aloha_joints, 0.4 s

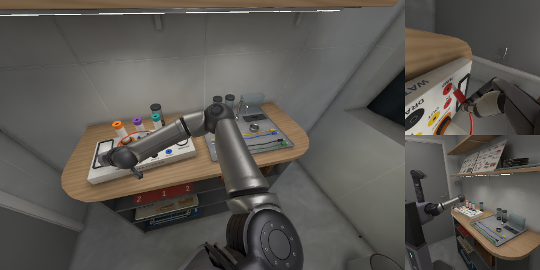R joints 108 35 64 107 -144 -45 18, 595 -20 960, 72 -34 -61, 39 92 -6, 0, tips 14 31 106, 14 44 106, 5 38 52, -8 36 47. Torso joints 735. Base. Head -43 45. Camera 111 -57 1411, 52 -48 -70, -68 -74 0
[1.886, 0.608, 1.119, 1.876, -2.517, -0.791, 0.310, 0.00, 0.014, 0.031, 0.106, 0.014, 0.044, 0.106, 0.005, 0.038, 0.052, -0.008, 0.036, 0.047, 0.735, 0.000, 0.000, 0.000, -0.742, 0.780]

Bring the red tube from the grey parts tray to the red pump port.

[1.841, 0.578, 1.101, 1.840, -2.685, -0.817, 0.333, 0.00, 0.016, 0.058, 0.093, 0.019, 0.019, 0.093, 0.005, 0.038, 0.052, -0.008, 0.036, 0.047, 0.735, 0.000, 0.000, 0.000, -0.741, 0.779]
